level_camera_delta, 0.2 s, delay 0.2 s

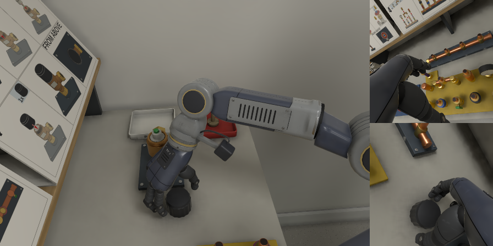R -46 553 402, 15 98 10, -82 18 -54, 72, tips 15 3 125, 23 90 126, 7 90 125, -10 40 66, -21 39 59. L 128 328 107, 0 100 0, 94 0 35, 96, tips 15 12 123, 21 -106 124, 4 -106 125, -13 -107 122, -28 -104 102. Base. Camera 591, -4 65 76, 100 6 0

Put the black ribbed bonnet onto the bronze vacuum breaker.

R500509499500500500500t500500500i500500500m500500500l500501500 L500500500500500500500 B500500500
